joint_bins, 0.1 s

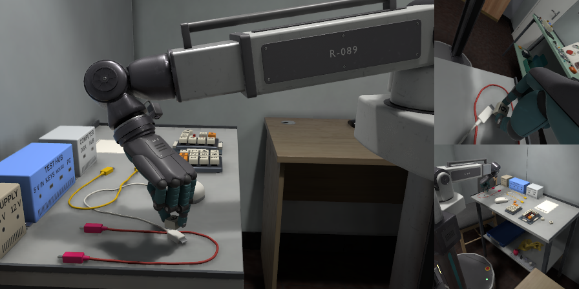R joints 9 81 85 25 -109 -137, 517 -10 50, 0 0 -100, -65 76 0, 0, tips 15 32 122, 16 63 122, 6 32 75, -8 29 69, -16 30 59. Torso joints 692. Base. Camera 622 562 350, -28 -91 -29, -96 29 2

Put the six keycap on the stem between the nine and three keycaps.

141 130 124 128 125 128 0 128 128 128 128 128 128 128 128 128 128 128 128 128 128 128 128 128 128 128
